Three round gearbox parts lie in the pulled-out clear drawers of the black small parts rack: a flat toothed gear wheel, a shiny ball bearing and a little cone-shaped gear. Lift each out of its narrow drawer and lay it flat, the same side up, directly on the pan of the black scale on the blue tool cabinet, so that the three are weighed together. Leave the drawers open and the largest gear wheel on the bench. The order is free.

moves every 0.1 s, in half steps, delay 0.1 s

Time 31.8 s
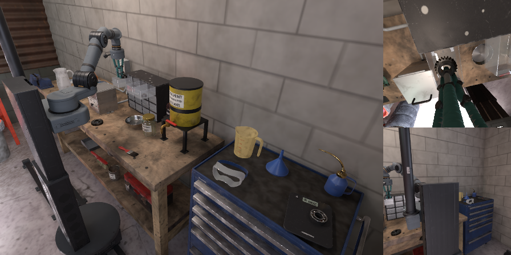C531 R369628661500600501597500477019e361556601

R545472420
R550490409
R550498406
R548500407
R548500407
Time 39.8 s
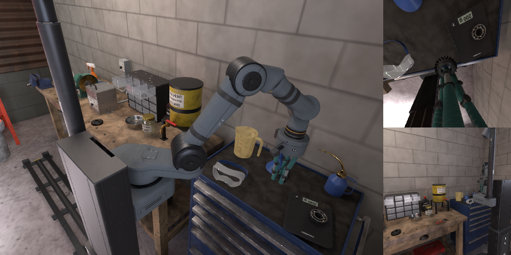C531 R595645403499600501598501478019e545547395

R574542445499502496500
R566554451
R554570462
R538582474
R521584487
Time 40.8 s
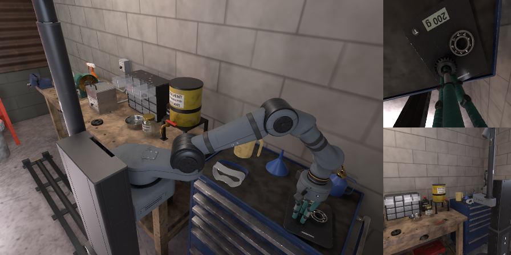C531 R613679389500600500597500477019e566571389

hold
hold
hold
R500502500500500500516
hold
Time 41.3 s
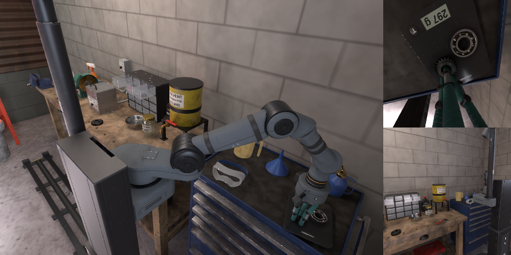C531 R614680389500600500597500477019e566571389

hold
hold
hold
hold
R500494500
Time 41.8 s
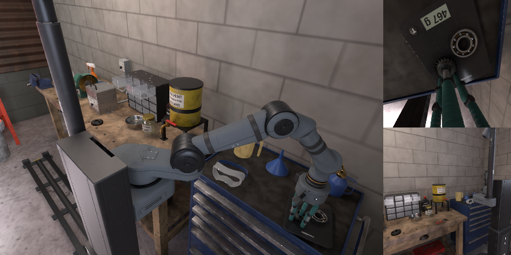C531 R614681389500600500597500477035e566571389

R500468500
R498438501
R495414504
R490402510
R474402522
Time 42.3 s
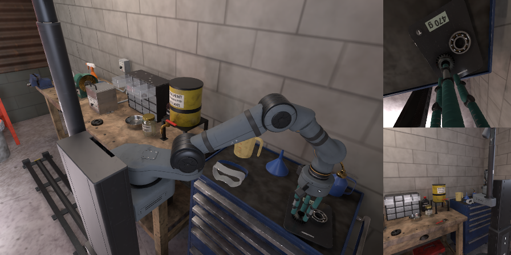C531 R613666390501600500597499477035e560561390

R454414539
R436438555
R423458564
R418472568
R417478569
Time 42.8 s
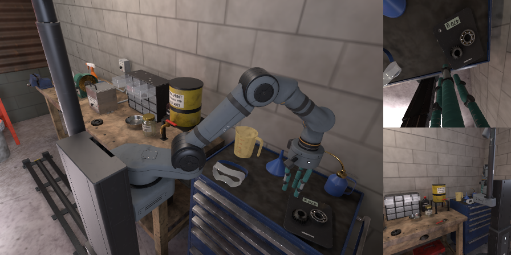C531 R598647402501600500597499477035e543545397

R415480570
R416480572
R415480570
R415480570e441478521
R415480570
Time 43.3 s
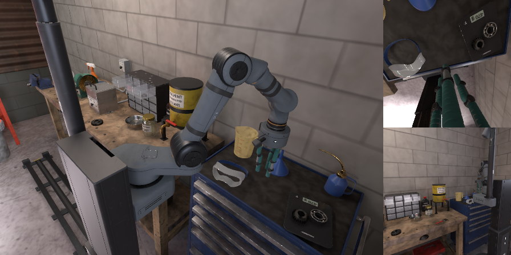C531 R575642421501600500597499477035e525537405

R415480570
R415480570
R416480572
R415480570
R417480569
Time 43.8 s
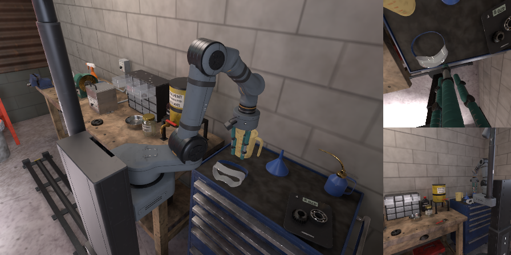C531 R553636439501600500597499477035e509533409

R417480569
R415480570
R415480570
R417480569
R418480568
